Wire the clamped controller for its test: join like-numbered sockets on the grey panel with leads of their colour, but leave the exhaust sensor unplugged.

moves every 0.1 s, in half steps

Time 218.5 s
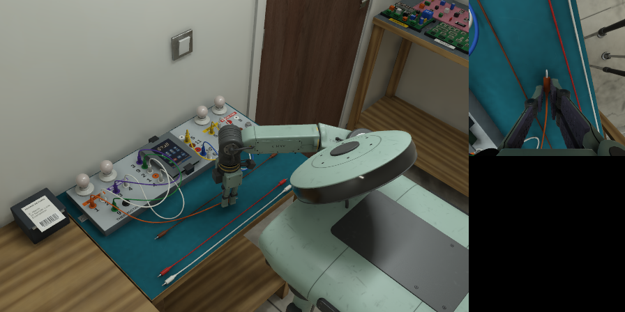C544 R508798511499600500543500410011e599740509

R491440507496468505500
R486458512496456505500
R483476515493448506500e485536526
R483488515492444508500e481546531
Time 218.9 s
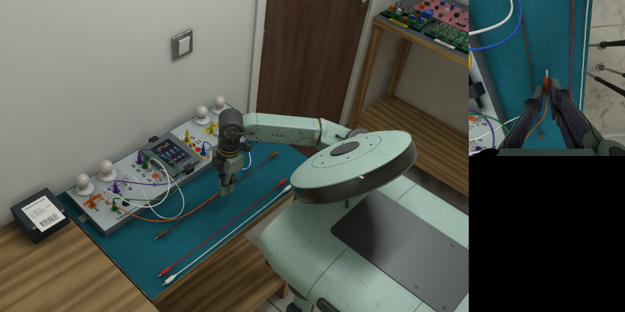C544 R506789513496600497564500423011e597744512

R483494515492444508500
R483496515493444506500
R482496516492442503500e472516521
R482496516490442502500e470496514
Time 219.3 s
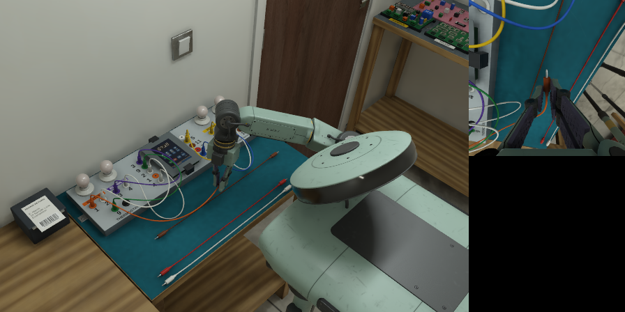C544 R502787516495599487593500462011e591751518

R483494515490444502500e470484509
R482494516490444502500e465486511
R482496518491444501500e458496517
R482496518491442501500e455488514
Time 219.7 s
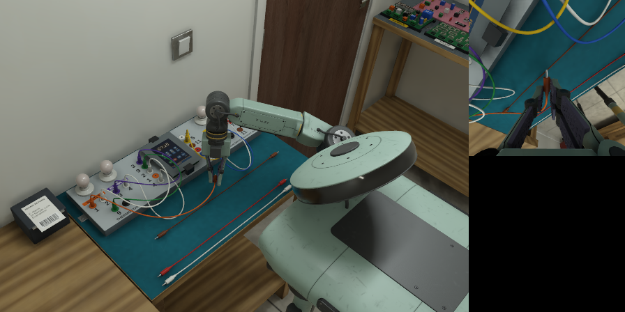C544 R498786520501598479600500503011e584749521

R480496516490442498500e453488513
R482494516490442498500e448482511
R479496519491442496500e444482509
R479500519493446497500e442490510
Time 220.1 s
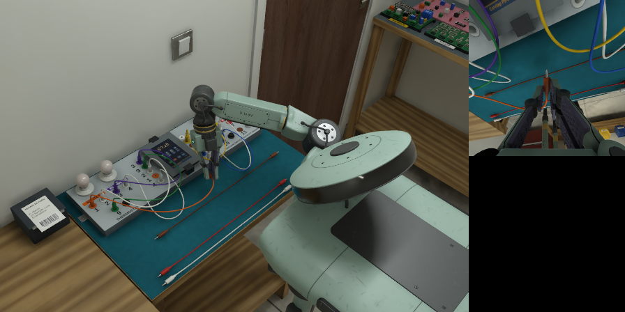C544 R494785524513596474589500545011e572745523

R476508520493452495500e443486507
R473518523495460496500e446488506
R472526525499474497500
R474532526500486500500
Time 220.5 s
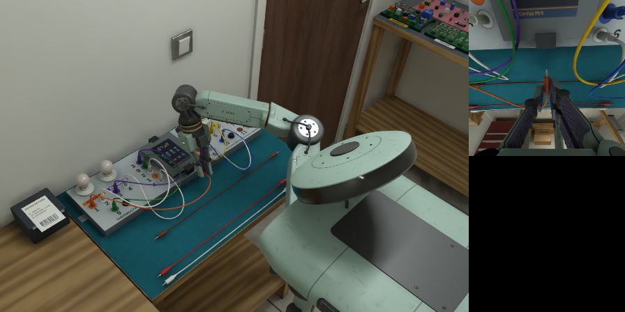C544 R488789529524594476572500569011e561744525

R482528518500494500500
R489520511
R495510507
hold
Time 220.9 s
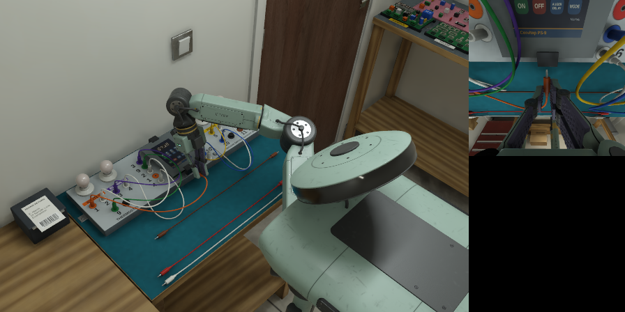C544 R485793532525594476570500571011e557747526

hold
hold
hold
R493498506
R487498510501500503500
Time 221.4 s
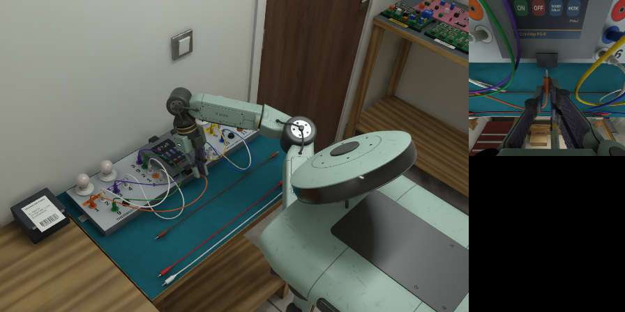C544 R485793532524594476570500571011e557747526

R489494511506500507500
R492488508511500511500
R492484508514500514500
R490486509514500514497
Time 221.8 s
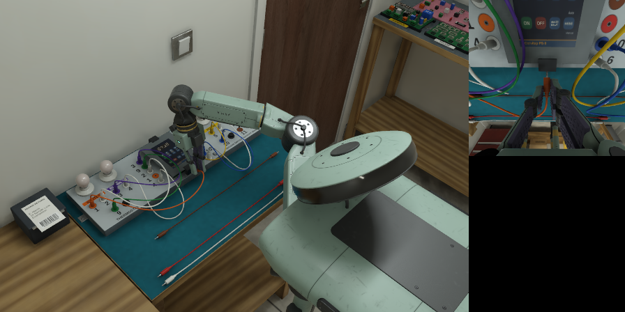C544 R483791534519596481570500571012e559746526

R489488511514500514507
R489492511514500514500
R489494511512500512500
R490496509511500511500
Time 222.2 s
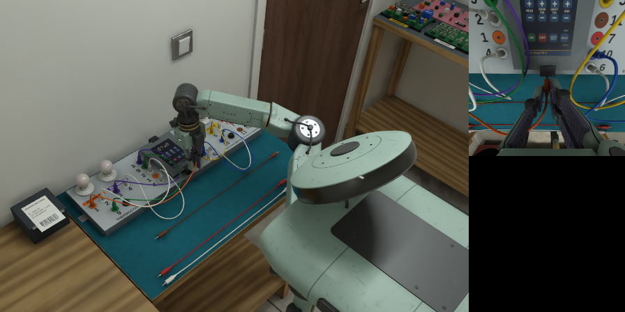C544 R481789536508599492570500571012e563744525

R492498508509500510500
R496498505506500507490
R499484502
R501466498
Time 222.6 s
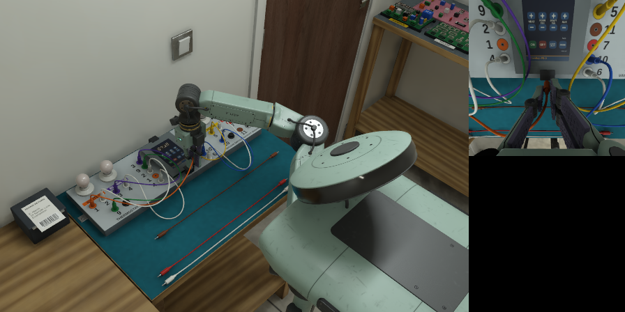C544 R480787537503600496570500571011e565743524

R501438498
R494420500500498500500
R466424492499488497500
R438440483498478495500
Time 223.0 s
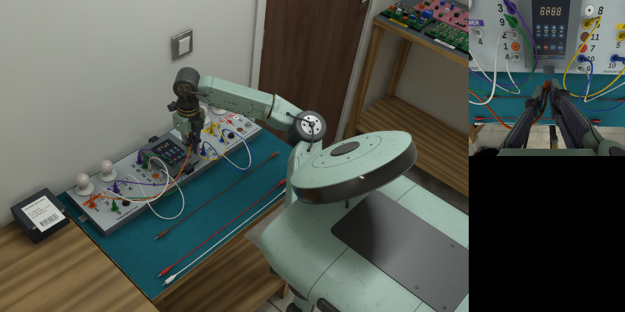C544 R477772537504600496568501574011e559737522

R415472475498470495500
R402492470496464494500
R398504469496462494500
R399510471498462495500
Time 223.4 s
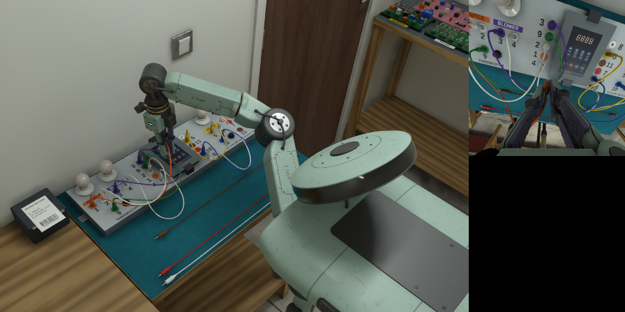C544 R457769531510599494547500588011e536736520

R413528475500468496500
R434552481499476497500
R467574491500488500500
R494580500
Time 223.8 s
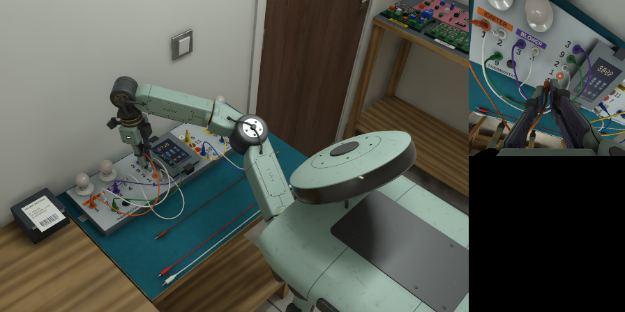C544 R443778527514599496530500595011e521741519

R511566511499510502500
R518544518499522502500
R526522526500530500500
R528508527500532500500
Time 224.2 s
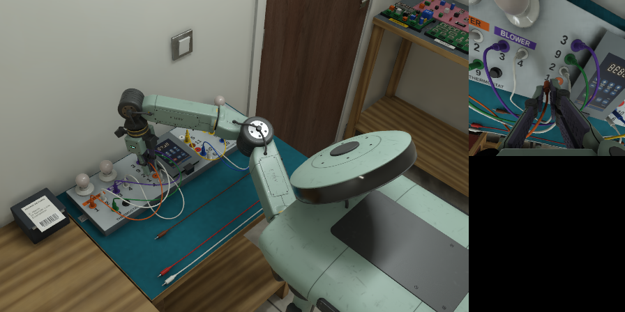C544 R446789530512599494543500590011e527746522

R524500525500526500500
R516500518500520500500
R510500508501512498500
R505500504
